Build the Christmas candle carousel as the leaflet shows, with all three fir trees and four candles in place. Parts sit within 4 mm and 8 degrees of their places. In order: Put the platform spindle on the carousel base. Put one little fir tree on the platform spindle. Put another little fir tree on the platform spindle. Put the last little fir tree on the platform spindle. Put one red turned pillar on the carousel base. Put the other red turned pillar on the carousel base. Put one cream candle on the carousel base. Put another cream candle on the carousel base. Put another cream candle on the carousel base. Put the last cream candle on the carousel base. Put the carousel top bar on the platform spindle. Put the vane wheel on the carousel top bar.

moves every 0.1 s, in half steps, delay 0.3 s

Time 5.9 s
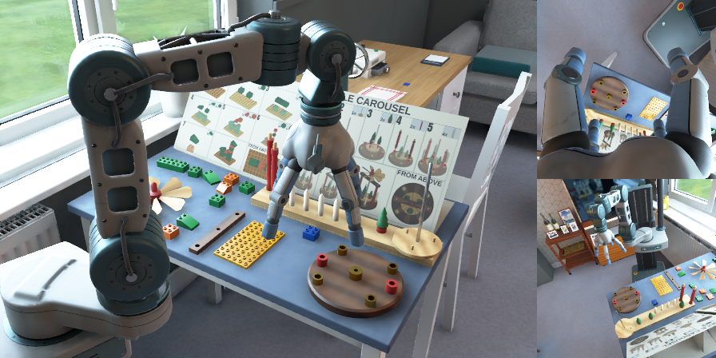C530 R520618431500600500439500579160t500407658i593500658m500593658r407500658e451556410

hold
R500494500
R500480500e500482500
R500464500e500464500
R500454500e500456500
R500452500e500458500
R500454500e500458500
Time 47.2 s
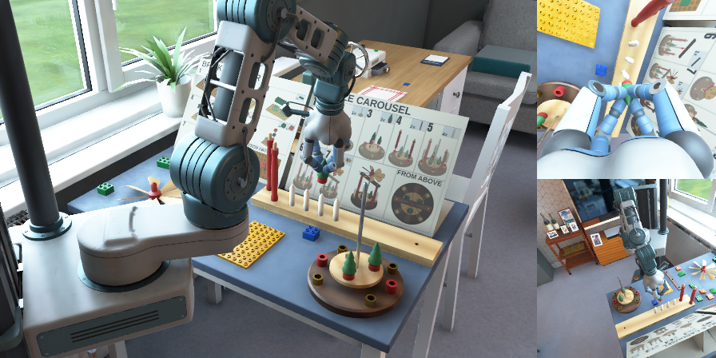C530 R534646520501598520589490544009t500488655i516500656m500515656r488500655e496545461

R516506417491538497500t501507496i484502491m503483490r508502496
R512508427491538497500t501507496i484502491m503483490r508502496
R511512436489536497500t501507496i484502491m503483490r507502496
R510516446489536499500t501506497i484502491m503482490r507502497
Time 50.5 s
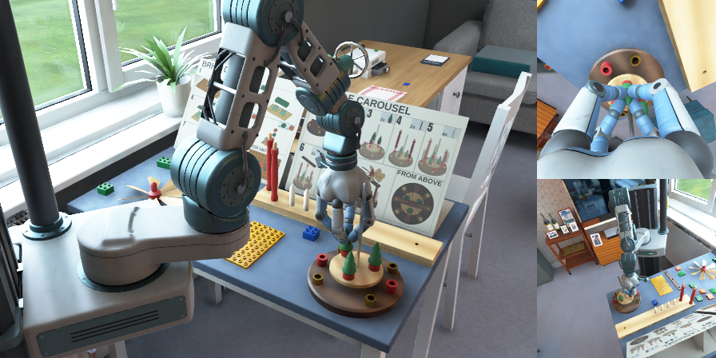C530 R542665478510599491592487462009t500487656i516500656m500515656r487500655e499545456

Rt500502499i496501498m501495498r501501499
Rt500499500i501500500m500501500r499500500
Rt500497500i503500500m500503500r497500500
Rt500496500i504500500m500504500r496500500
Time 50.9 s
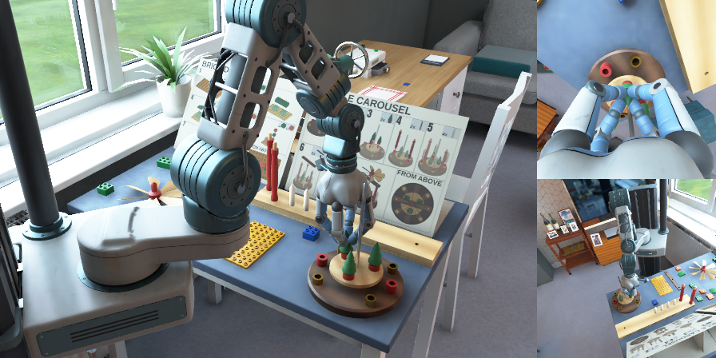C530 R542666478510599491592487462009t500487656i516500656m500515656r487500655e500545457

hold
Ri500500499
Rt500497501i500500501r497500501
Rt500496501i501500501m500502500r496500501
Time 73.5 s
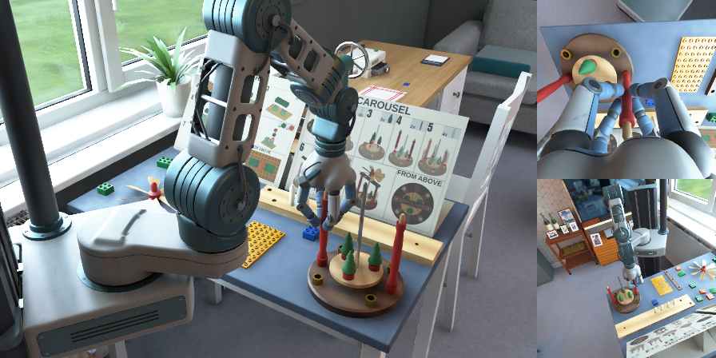C530 R531656480500600501482499598018t500481656i519500657m500518657r482500656e493543440

Rt500498501r498500501
Rr498500501
Rm500501500
hold
R500496500t500497500i504500500m500504500r496500500
R500470500
R500440500
R500418500m500501500
R500414500
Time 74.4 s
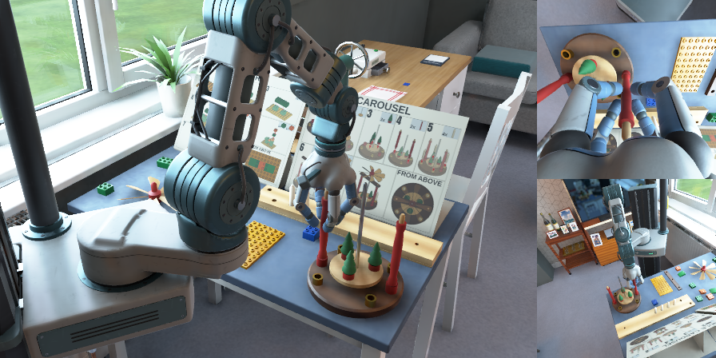C530 R531655480500600501482499598026t500477657i522500657m500523658r477500657e493543440

R504428505
R508446512
R518468530500498500500
R528486548500496500500
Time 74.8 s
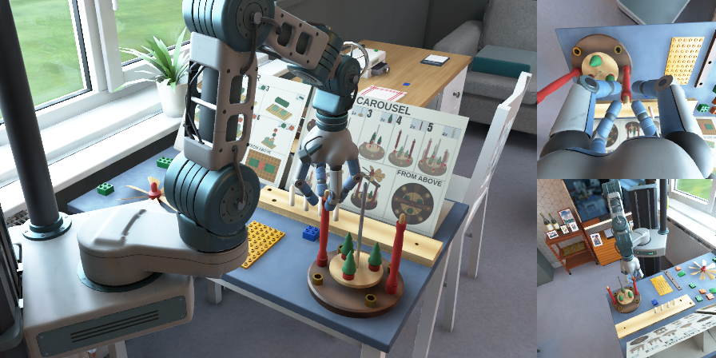C530 R531640480500600501482499598031t500475657i526500657m500525658r474500657e487540433

R530512566498496501500
R526534576498496501500
R519552580499496498500
R515562579499496498500
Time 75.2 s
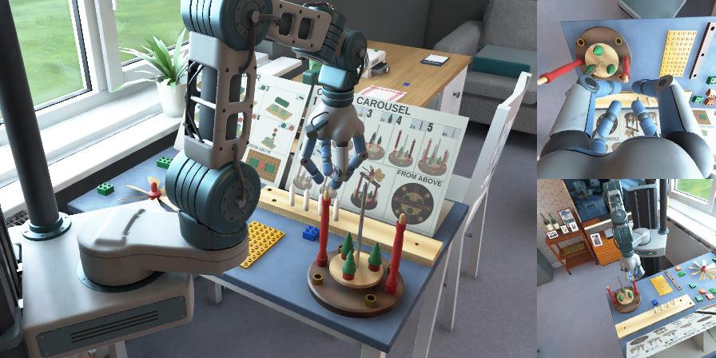C530 R534632486500600501480499598031t500475657i526500657m500525658r474500657e488541437

R515566579
R517566579
R516566577
R514564569
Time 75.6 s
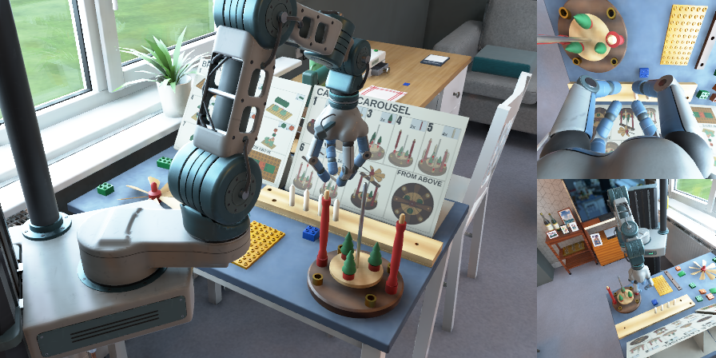C530 R539642503500600500477500597031t500475657i526500657m500525658r474500657e497545453

R510554551
R508540531
R504522513
R501510504
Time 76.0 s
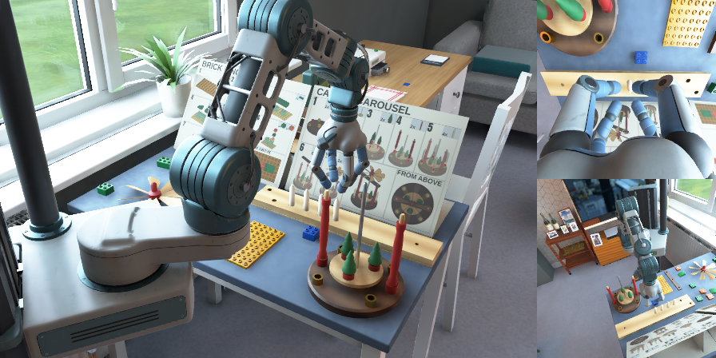C530 R542656519499600499477501597031t500475657i526500657m500525658r474500657e504553470

R500504500502498499500
hold
hold
hold
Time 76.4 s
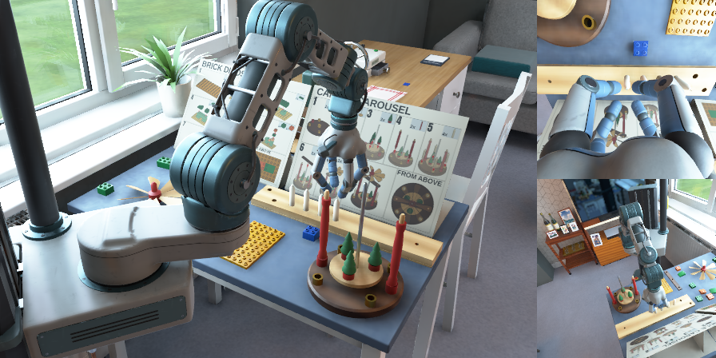C530 R543661523500600500477500597031t500475657i526500657m500525658r474500657e506557475

R500524500
R500548500
R500552500
R500542500t500504500i496500500m500495500r504500500
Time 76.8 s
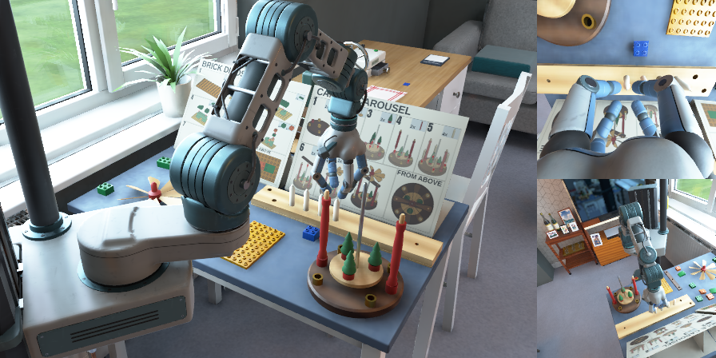C530 R543662523500600500476500597031t500475657i526500657m500525658r474500657e506557475

R500524500
R500510500t500504500i496500500m500495500r504500500
Rt500504500i496500500m500494500r504500500
Rt500504500i496500500m500495500r504500500
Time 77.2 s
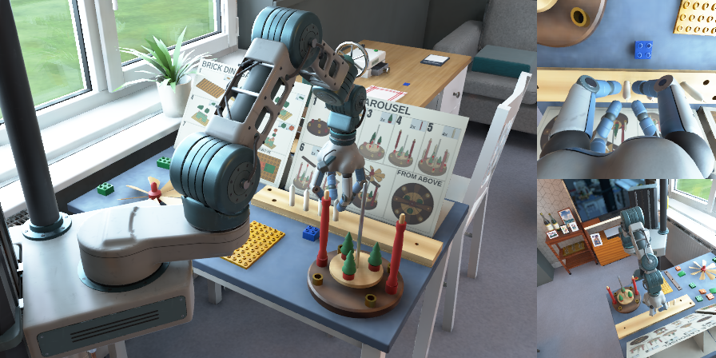C530 R543672523500600500476500597030t500476657i525500657m500525658r475500657e509561478

Rt500504500i496500500m500494499r504500500
Rt500504500i496500500m500494499r504500500
Rt500504500i496500500m500495500r504500500
Rt500500501i496500500m500498500r504500500
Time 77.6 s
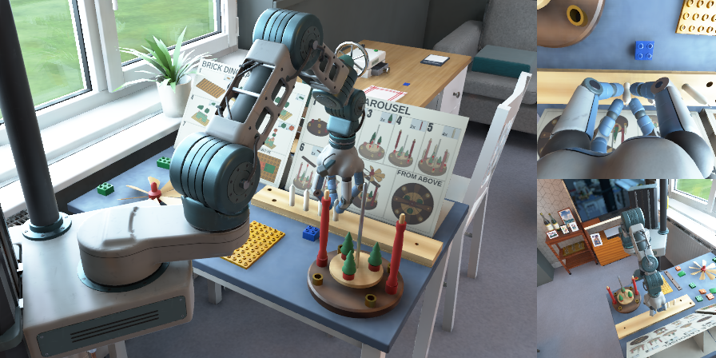C530 R543673523500600500476500597017t500481657i520500657m500518658r480500657e509562479

Rt500499500i496500500m500501500r505500500
Ri501500500r505500500
Rt500507497i492500496m500490495r507500496
Rt500518491i476500485m500474485r522500485
Rt500521488i469500480m500469480r528500480
